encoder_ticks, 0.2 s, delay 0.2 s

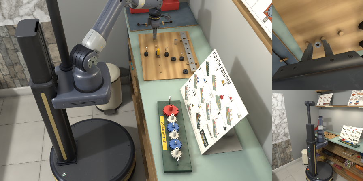R joints -44 60 55 0 65 50, 487 411 50, 0 0 -100, -10 -100 0, 34. Torso joints 503. Base. Camera 192 -1176 1162, 7 70 -71, 99 -12 -2
1548,2731,2677,2047,2783,2612,34,503,0,0,2048

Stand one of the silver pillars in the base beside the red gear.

1548,2738,2679,2047,2774,2612,34,503,0,0,2048
